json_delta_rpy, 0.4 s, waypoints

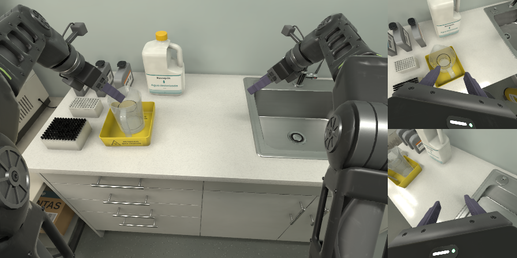R 669 -181 206, 36 45 -82, 78 -63 0, 70. L 552 279 246, 46 -21 -86, -53 -85 -8, 70. Camera 52 4 634, 68 4 -73, 5 -100 0

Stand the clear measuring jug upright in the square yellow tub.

{"done": true}
